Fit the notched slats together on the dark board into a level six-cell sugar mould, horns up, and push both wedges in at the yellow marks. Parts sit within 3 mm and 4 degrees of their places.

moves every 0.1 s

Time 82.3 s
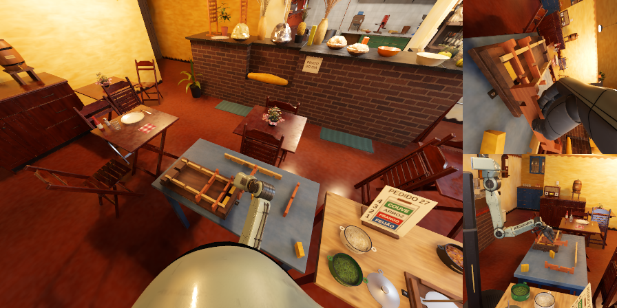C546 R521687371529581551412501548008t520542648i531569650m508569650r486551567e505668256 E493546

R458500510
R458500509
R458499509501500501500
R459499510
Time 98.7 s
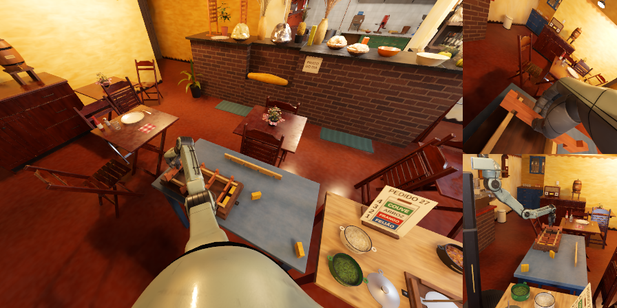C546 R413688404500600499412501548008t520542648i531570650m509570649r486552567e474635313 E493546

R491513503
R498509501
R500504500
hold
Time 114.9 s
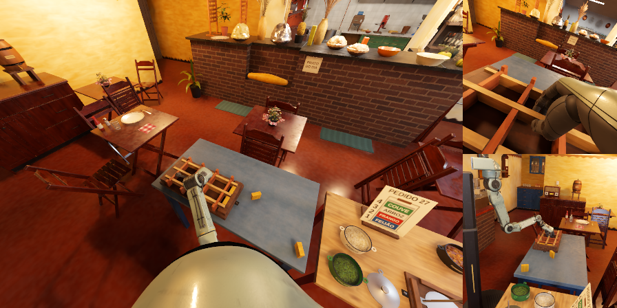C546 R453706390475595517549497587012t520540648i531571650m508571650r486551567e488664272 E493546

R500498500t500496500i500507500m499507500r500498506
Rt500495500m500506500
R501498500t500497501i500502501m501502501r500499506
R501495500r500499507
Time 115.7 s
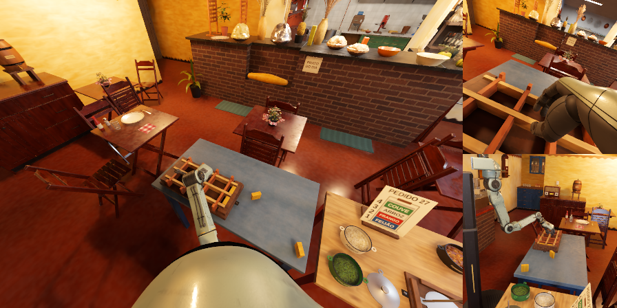C546 R455696389475595518550497587022t519536648i531577650m508577650r486548579e488663272 E493546

R525485486499506498500
R533493481498508498500
R540498477498509498500
R542500476498510498500
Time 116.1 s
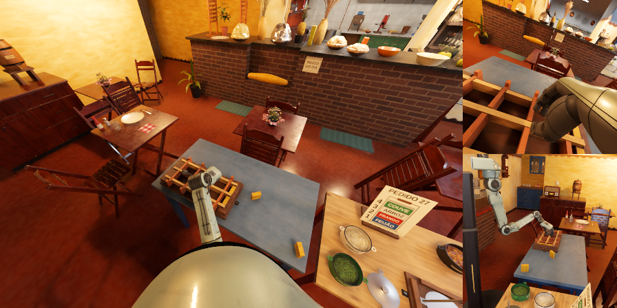C546 R471693380480596519560497580022t519536648i531577650m508577650r486548580e492666266 E493546

R542501475497510498500
R542501475497510497500
R542501475498510497500
R541501474497510498500
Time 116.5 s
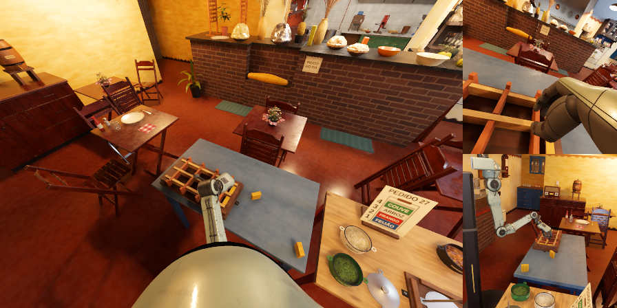C546 R487693370485597518571497571022t519536648i531577650m508577650r486548580e497668256 E493546

R541501473497510498500
R541500473497510498500
R541500472497510498500
R542501471497510497500
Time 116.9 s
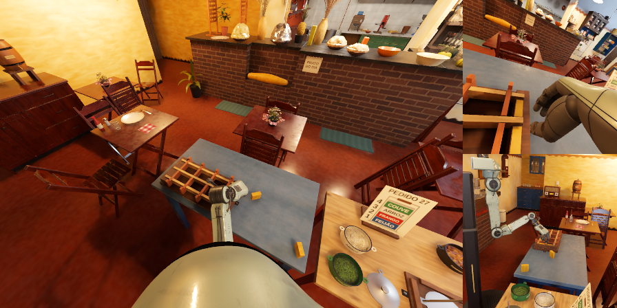C546 R508693356490598516582499558022t519536648i531577650m508577650r486548580e499669247 E493546

R542501471497510497500
R541500471497511498500
R541500470497511499500
R541501470497510498500
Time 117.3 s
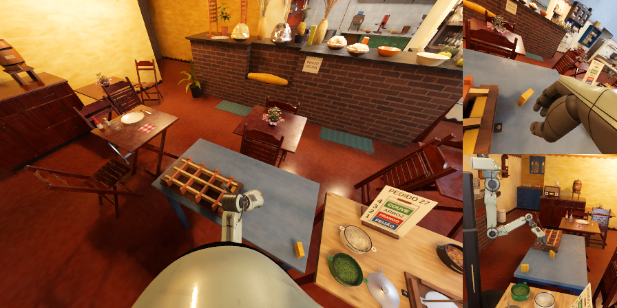C546 R527693343494599514590499544022t519536648i531577650m508577650r486548580e500669239 E493546

R541501469497510498500
R541500469496510498500
R541501468496510498500
R541501468497510499500
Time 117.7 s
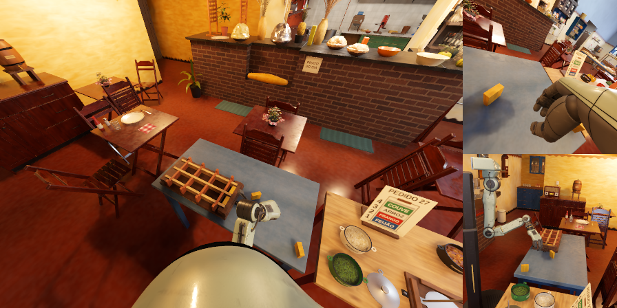C546 R545693329497600509595500531022t519536648i531577650m508577650r486548580e498668233 E493546

R541500467497510499500
R541500466496511498500
R541500466496511498500
R541501466497510499500
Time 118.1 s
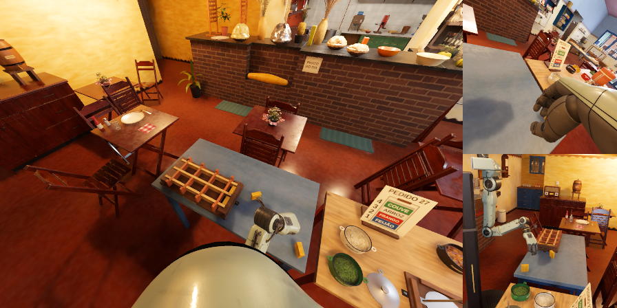C546 R561693316499600506599500517022t519536648i531577650m508577650r486548580e495668232 E493546

R540501465497510499500
R539503466496510499500
R536506469496509499500
R528509475497507499500
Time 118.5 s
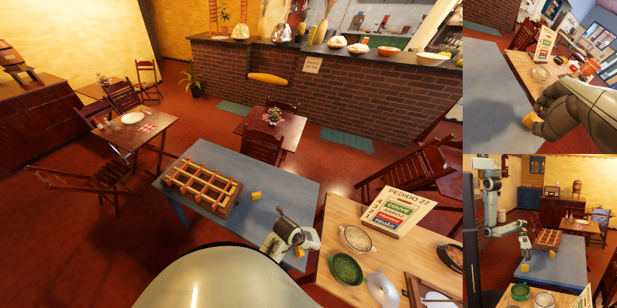C546 R579695299499600501600501501022t519536648i531577650m508577650r486548580e494668235 E493546

R519510483498505499500
R510507492
R503504498
R500502500
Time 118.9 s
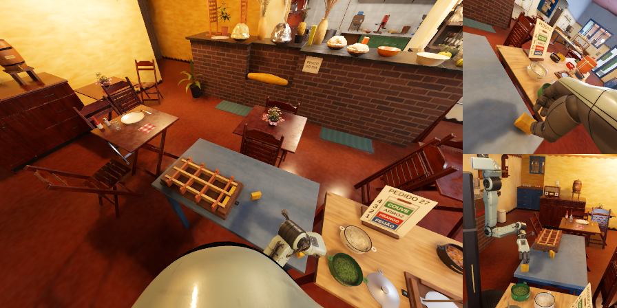C546 R583698296500600500600500498022t519536648i531577650m508577650r486548580e494668236 E493546

hold
hold
R500503500t500498500i499501500m500502500
R499507500t500495500i499505500m500505500
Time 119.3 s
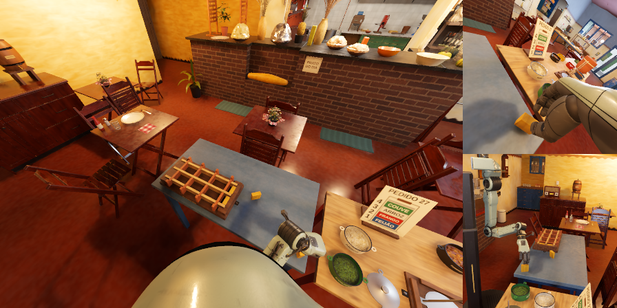C546 R583699296500600500600500498023t519535648i531578650m508578650r486548580e493668236 E493546

R499511500t500495500m500505500
R499513500
R500514500
R500512501
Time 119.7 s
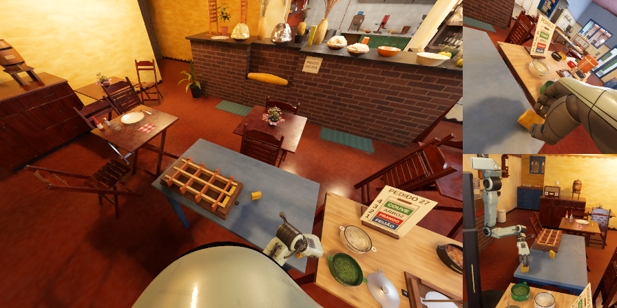C546 R583704296500600500600500498032t519531648i530582650m508582650r486548580e492668235 E493546

R500509500
R500506500
hold
hold
